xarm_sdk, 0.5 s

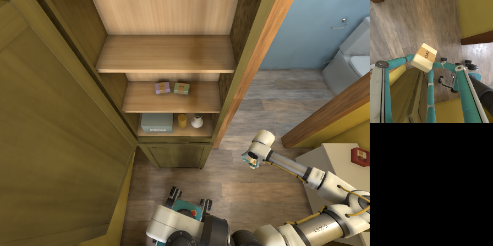R 472 -275 828, -6 -13 -99, -91 41 0, 40, tips 0 -59 201, 8 5 200, -10 4 199. Base. Camera 97 13 1817, 45 16 -88, 33 -94 -1
arm.set_servo_cartesian([471.9, -274.7, 828.2, 179.8, -8.3, -114.0])
arm.set_gripper_position(196)
arm.move_thumb(0.0, -58.8, 201.0)
arm.move_index(8.5, 4.7, 200.1)
arm.move_middle(-10.3, 4.2, 199.3)
base.move(0.0, 0.0, 0.0)

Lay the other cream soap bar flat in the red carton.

arm.set_servo_cartesian([472.1, -274.3, 828.6, 179.9, -8.4, -114.0])
arm.set_gripper_position(123)
arm.move_thumb(0.0, -47.5, 200.8)
arm.move_index(6.6, -3.6, 198.2)
arm.move_middle(-8.7, -2.8, 197.7)
base.move(56.9, -31.5, 4.6)
